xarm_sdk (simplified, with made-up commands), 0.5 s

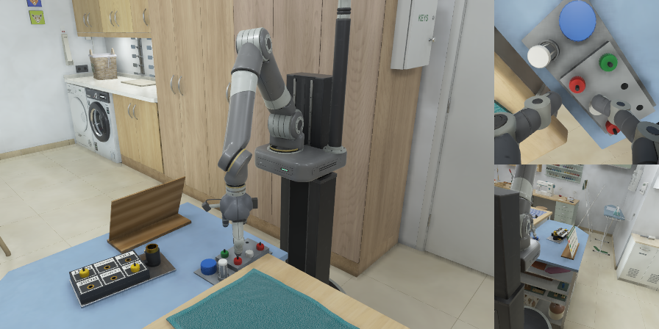R 505 199 94, 0 0 -100, -60 -80 0, 36, tips 0 -30 176, 30 119 162, 0 29 178, -30 122 159. Base. Camera 1181 979 737, -64 -69 -34, -73 68 -1
arm.set_servo_cartesian([505.0, 198.6, 94.5, -179.9, 0.0, -36.8])
arm.set_gripper_position(200)
arm.move_thumb(0.0, -30.4, 175.6)
arm.move_index(30.3, 118.8, 162.1)
arm.move_middle(0.0, 28.7, 178.2)
arm.move_ring(-30.3, 122.4, 159.1)
base.move(0.0, 0.0, 0.0)

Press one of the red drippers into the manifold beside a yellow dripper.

arm.set_servo_cartesian([504.5, 197.7, 54.5, -179.9, 0.0, -36.8])
arm.set_gripper_position(150)
arm.move_thumb(0.0, -25.4, 175.6)
arm.move_index(30.3, 124.4, 156.5)
arm.move_middle(0.0, 23.7, 178.2)
arm.move_ring(-30.3, 125.1, 156.8)
base.move(0.1, 0.0, 0.0)
